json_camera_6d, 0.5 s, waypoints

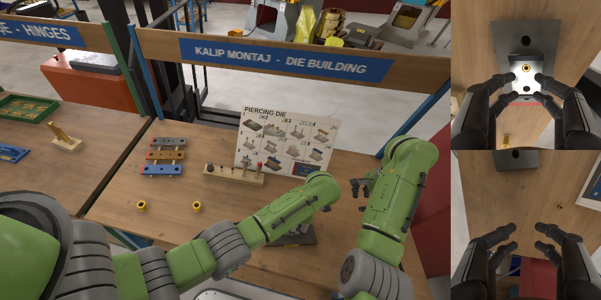R 464 172 669, 10 65 76, 0 -76 65, 30, tips 18 -23 147, 18 23 146, -18 23 146, -18 -23 146. L 238 264 738, -10 64 76, -1 77 -64, 30, tips 18 21 147, 18 -25 146, -18 -21 147, -18 21 147. Base. Camera 818, 0 -65 -76
{"right": {"position": [0.464, 0.172, 0.669], "rotation": [-0.995, 0.060, 0.075, 0.003, -0.760, 0.650], "gripper": 0.030, "thumb": [0.018, -0.023, 0.147], "index": [0.018, 0.023, 0.146], "middle": [-0.018, 0.023, 0.146], "ring": [-0.018, -0.023, 0.146]}, "left": {"position": [0.238, 0.264, 0.738], "rotation": [0.995, 0.070, 0.069, -0.009, 0.766, -0.643], "gripper": 0.030, "thumb": [0.018, 0.021, 0.147], "index": [0.018, -0.025, 0.146], "middle": [-0.018, -0.021, 0.147], "ring": [-0.018, 0.021, 0.147]}, "base": [0.000, 0.000, 0.000]}

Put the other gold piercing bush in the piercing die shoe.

{"right": {"position": [0.475, 0.144, 0.833], "rotation": [-0.995, 0.064, 0.080, 0.003, -0.764, 0.645], "gripper": 0.030, "thumb": [0.018, -0.023, 0.147], "index": [0.018, 0.023, 0.147], "middle": [-0.018, 0.023, 0.147], "ring": [-0.018, -0.023, 0.147]}, "left": {"position": [0.046, 0.218, 0.759], "rotation": [0.995, 0.089, 0.053, -0.035, 0.763, -0.645], "gripper": 0.026, "thumb": [0.018, 0.021, 0.147], "index": [0.018, -0.022, 0.146], "middle": [-0.018, -0.021, 0.147], "ring": [-0.018, 0.020, 0.146]}, "base": [0.000, 0.000, 0.000]}
